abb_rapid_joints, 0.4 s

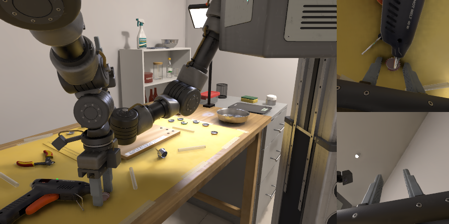R joints 23 -4 -47 68 72 75 -53, 493 -68 355, 9 11 99, 98 16 -10, 43. L joints 81 5 -124 93 -55 -11 -14, 440 80 13, -1 0 -100, -19 -98 0, 45. Torso joints 788. Base. Camera 291 580 357, -1 -96 -28, -100 1 0
T_ROB_R: MoveAbsJ [23.4,-3.6,-47.4,67.6,72.0,75.5,-52.7], vmax, fine, tool0;
T_ROB_R: g_MoveTo 43.1;
T_ROB_L: MoveAbsJ [80.5,5.4,-124.4,92.9,-55.2,-10.7,-14.0], vmax, fine, tool0;
T_ROB_L: g_MoveTo 44.5;
Set_torso [788.4];
Set_base [0.0,0.0,0.0];

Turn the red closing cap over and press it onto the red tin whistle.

T_ROB_R: MoveAbsJ [23.3,-3.7,-47.3,67.6,72.0,75.5,-52.7], vmax, fine, tool0;
T_ROB_L: MoveAbsJ [80.7,5.2,-124.9,92.9,-54.8,-10.5,-13.8], vmax, fine, tool0;
T_ROB_L: g_MoveTo 29.8;
Set_base [0.1,0.0,0.0];
